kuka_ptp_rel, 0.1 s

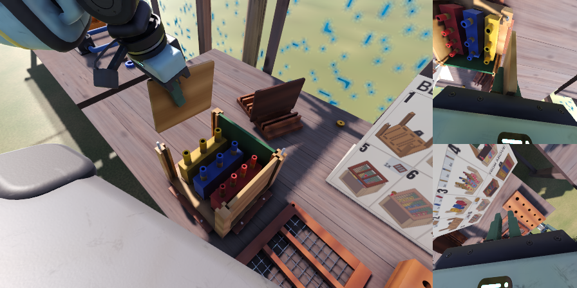R joints 160 64 -108 105 -67 105 101, 440 -366 302, 0 0 -100, -86 -51 0, 14. L joints 140 65 -91 128 96 -88 47, 434 264 226, 26 -8 -96, 29 96 0, 8. Torso joints 384. Base. Head 29 52. Camera 189 36 480, 55 30 -78, 48 -88 0

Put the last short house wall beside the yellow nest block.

L: PTP_REL {A1 -0.36, A2 1.24, A3 0.16, A4 1.31, A5 -1.52, A6 1.26, A7 0.44}
L: GRIP(0.5)
